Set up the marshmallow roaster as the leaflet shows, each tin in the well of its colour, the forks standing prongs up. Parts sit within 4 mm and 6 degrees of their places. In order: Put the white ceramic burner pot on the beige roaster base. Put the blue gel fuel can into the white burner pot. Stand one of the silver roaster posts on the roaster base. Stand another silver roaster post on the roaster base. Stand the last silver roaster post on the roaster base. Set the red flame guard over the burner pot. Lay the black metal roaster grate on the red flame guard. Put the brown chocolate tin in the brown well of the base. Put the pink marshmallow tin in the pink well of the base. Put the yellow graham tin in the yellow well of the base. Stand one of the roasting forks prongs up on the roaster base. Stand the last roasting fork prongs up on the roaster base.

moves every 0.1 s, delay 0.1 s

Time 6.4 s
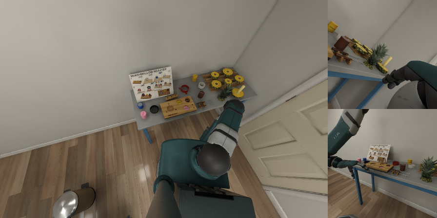C561 R591732317526588540557453567096t515488623i521606624m504606625e602636324

hold
B500500496
B500500485
B500500470
B500500456
R501500500 B500500445
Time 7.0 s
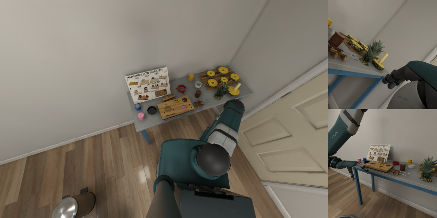C561 R591732317526588540557453567096t515488623i521606624m504606625e602636324

B500500436
B500500430
B500500427
B500500427
B500500430
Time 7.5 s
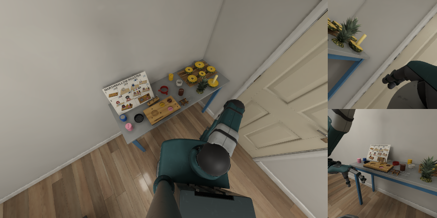C561 R591732317526588540557453567096t515488623i521606624m504606625e602636324

B500500437
B500500448
B500500459
B500500473
B500500487
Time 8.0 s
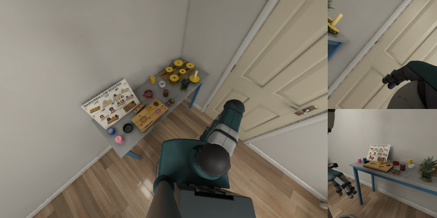C561 R591732317526588540557453567096t515488623i521606624m504606625e602636324

R499500500 B506500498
B519500501
B535500501
B547500500
R501501503 B555500500
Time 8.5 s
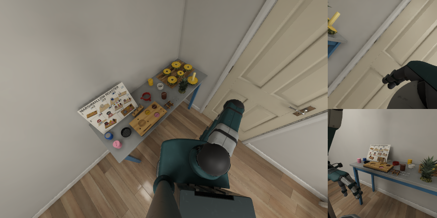C561 R591732317526588540557453567096t515488623i521606624m504606625e601636324

B557500501
B553500501
B544500500
B532500500
B516500500
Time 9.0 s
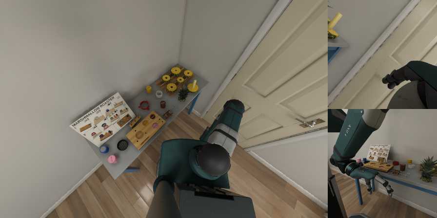C561 R591732316526588539557453568096t515488623i521606624m504606625e601636323

B504500505
B499500515
B499500530
B500500544
B500500555
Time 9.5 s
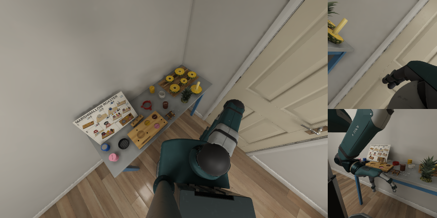C561 R591732317526588540557453567096t515488623i521606624m504606625e601636324

R499500500 B500500563
B500500570
B500500574
B500500575
R500500500500500500500 B500500572
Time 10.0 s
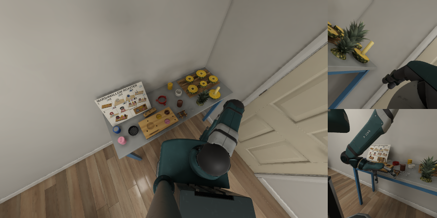C561 R591732317526588540557453567096t515488623i521606624m504606625e601636324

B500500567
B500500559
B500500549
B500500537
B500500524
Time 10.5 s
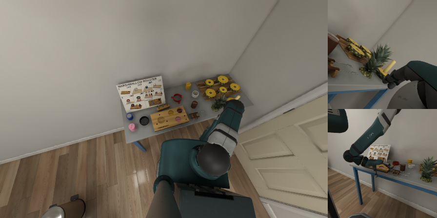C561 R591732317526588540557453567096t515488623i521606624m504606625e601636324

hold
R501500500
hold
hold
hold
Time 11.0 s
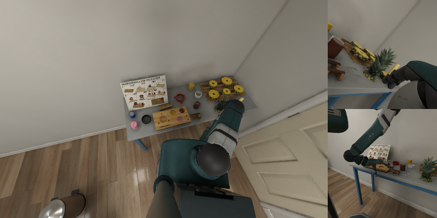C561 R591732317526588540557453567096t515488623i521606624m504606625e601636324

R502499509501499502500
R505498519501499504500
R507496531501499506500
R509495541502498508500
R510494548502499510500
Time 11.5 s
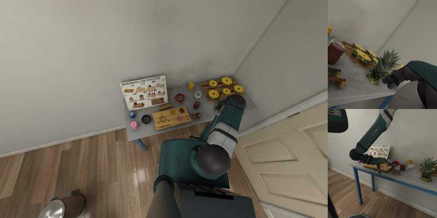C561 R593731330518589542559456567096t515488623i521606624m504606625e598624328

R511494550502500511500
R511493551502501510500
R510493551502501510500
R510494551501501510500
R510495551501502510500
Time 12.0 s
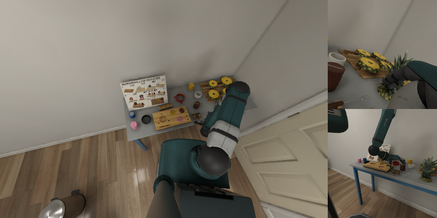C561 R598728357501589545568467566096t515488623i521606624m504606625e592606332

R510496551501502510500
R509498551501503510500
R509499551501503510500
R508500551500503510500
R507502551500503510500
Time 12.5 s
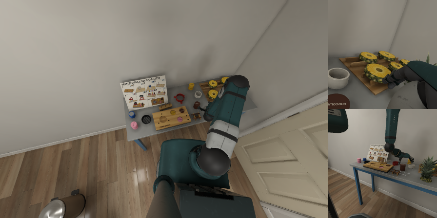C561 R602727386486587546576480561096t515488623i521606624m504606625e587601334

R506504551500503509500
R506505550500504509500
R506506550500504509500
R505508548500504509500
R504508544500504508500
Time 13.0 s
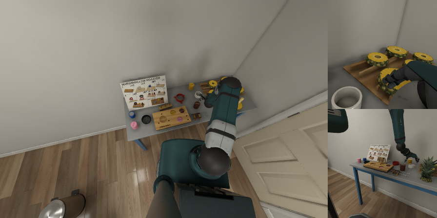C561 R604730413473584547583495556096t515488623i521606624m504606625e583609337

R503507534501503506500
R503505524501502504500
R502503511
hold
R501500499500500500500
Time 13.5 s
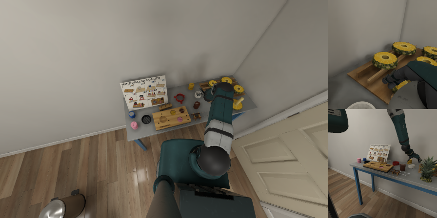C561 R604732425470582549585500553096t515488623i521606624m504606625e581617338

hold
hold
hold
Ri499500500m500493500
Ri497500500m500467494
Ri495500500m501444473
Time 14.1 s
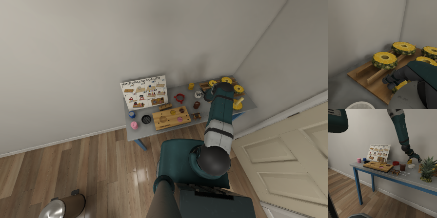C561 R604732425470582549585500553096t515488623i520606624m504595625e581617338

Ri495500500m502448457
Rm502471460
hold
Rm500498491
Rm500500494
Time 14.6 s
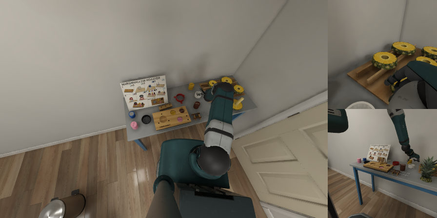C561 R604732425470582549585500553072t515488623i515605624m506544578e581617338

R500501500t500503501i500494501
R499505502t500505502i500491502
R497511505t500504501
R495517508500499500500t500505501
R493522509500498500500
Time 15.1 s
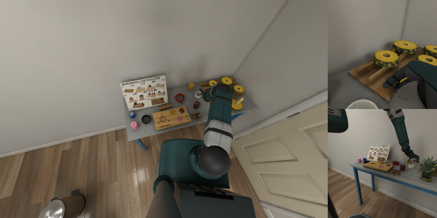C561 R603737427469582548584500554063t515493624i515597626m506544574e580622338

R493523509t500507502i500493501m500500499
R494522509500499500500t500501500i500499500m500499500
R495518507500499500500t500507501i500494501m500500499
R497515506t500512501i500489501m500500497
R498509504t500498499i500503499m500500501
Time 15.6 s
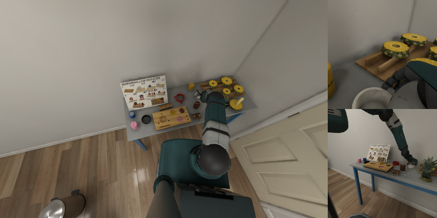C561 R600748431468582547583501556050t515502626i515589627m506544573e578637336

Rt500497499i500502499m500500501
Rt500499500i500501500m500500498
Rt500498499i500504499m500500501
Rt500500499i500499499
Rt500500499i500499499
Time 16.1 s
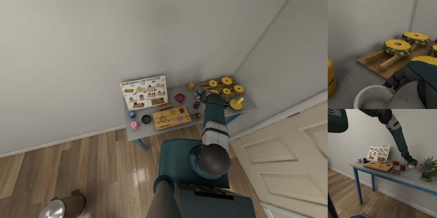C561 R600749431467582547583500556054t515499625i515593625m506543574e577638336

Rt500503500i500495500
Rt500505500i500494500
Ri500494500
Rt500504500i500499500
Rt500501500i500497500
Rt500509500i500490500m500500498
Rt500517500i501482499m500500497
Rt501521499i502479498
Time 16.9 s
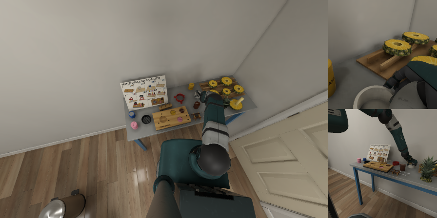C561 R600748431467582547583500556045t515504624i515585625m506544572e577638336

Rt501522499i502479498m500500497
R499492499m500500497
R498483498500499500500i501479498m501500497
R491476493m501500497
R481475486500498500500
R470480478500496500500m500500497
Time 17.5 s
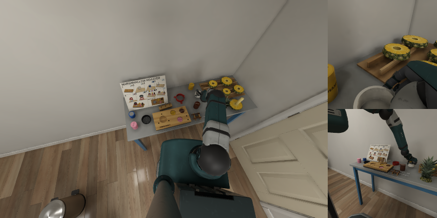C561 R597741429467582547582500557044t515505624i515585625m507544568e577625339

R461488471500495500500
R457493468500494500500m500500497
R455494468500494500500
R454495468500493500500
R454495468499493500500m500501498
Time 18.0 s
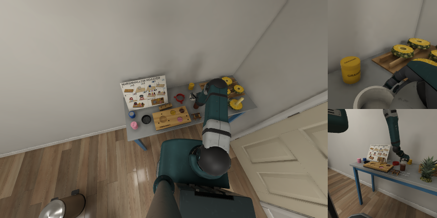C561 R577735412463582544576499564044t515505624i515585625m507544564e569610341

R454496467499493501500
R454496467500492501500
R454496468500492500500
R454497468500491500500
R454498468500491500500
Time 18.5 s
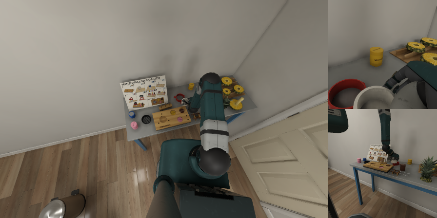C561 R554733394458582539567500574045t515505624i515585625m507545563e557604342

R454498467500491501500
R454498467500490501500
R455499468499489500500
R455499468499489500500
R454499467500488501500
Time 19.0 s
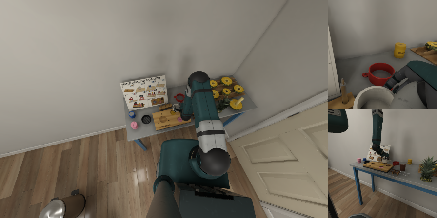C561 R531732376452582530552500585045t515505624i515585625m507545563e541603341

R454500467500488501500
R455501467500487500500
R460503470500488500500
R466506475500490501500
R476511483500493501500
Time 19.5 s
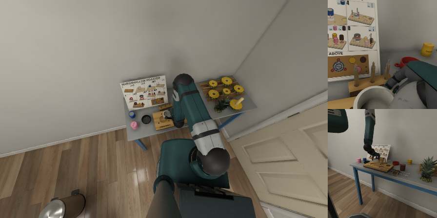C561 R509733359446582519532500595045t515505624i515585625m507545563e524606338

R487516491
R494513497
R498505499500499500500
hold
hold
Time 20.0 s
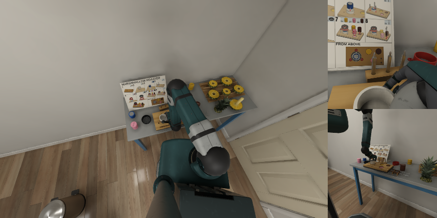C561 R504738355445582516527500596045t515505625i515585625m507545563e520611337

R500502501500501501500
R499504502
R500505502
R500505501
R500507500
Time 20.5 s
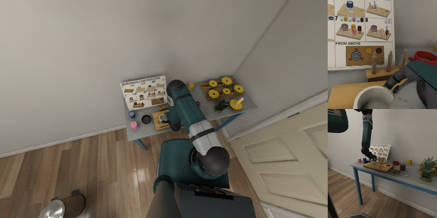C561 R503740356444582516528500596045t515505624i515585625m507545563e520614337

R500510499
hold
R501502500
hold
hold
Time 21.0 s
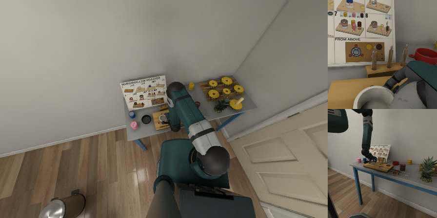C561 R503743356444581516528500596045t515505625i515585625m507545563e520616337

R500500500t501516500i501484499
Rt500505500i500495500
Rt500499500i500501500
Rt500497500i500503500
Rt500495500i500505500
Rt500491500i500511500m500499505
Rt500494500m500498507
Rt500499500i500505500m500498508
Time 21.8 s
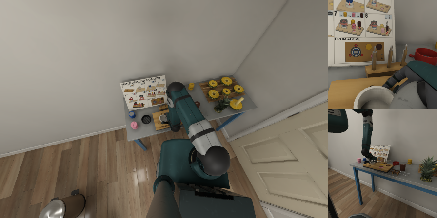C561 R503743356444581516528500596059t515495624i514596625m507543567e520616337

Ri501500500m499500506
Rm499501505
R500501500
hold
R500500500
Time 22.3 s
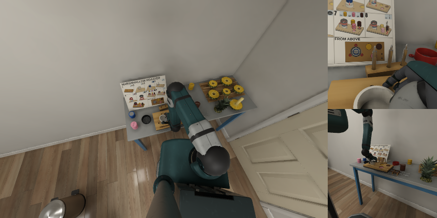C561 R503744356444581516528500596057t515498625i515596625m506544574e520617337

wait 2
R502491499500501500500t501504500i500495500
R502483499
R494481501500499500500t500504500i500495500
R482483503500496501500t500501500i499500500
R467489507500494501500t500505500i500495500
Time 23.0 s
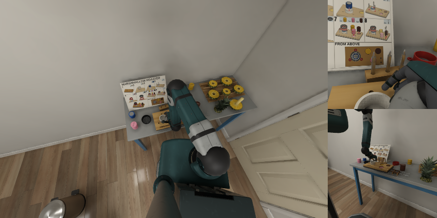C561 R502737356444581516527500596050t515502625i515591625m506544574e518609336

R456495511500492501500t500502500i500498500
R450497512500491500500t500506500i501493500m500500499
R448497512500491500500t499500500i500501500m501500500
R448497511500491501500t500499500
R448497511500492501500t500498500m500500501
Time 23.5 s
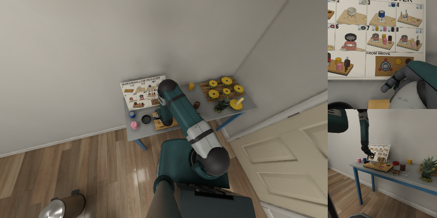C561 R477735362441581507512500599045t515506625i515587626m506544574e506606329

R448497512500493501500
R449497511500493501500
R451497511501494501500
R454497510501494501500
R463497508500496501500
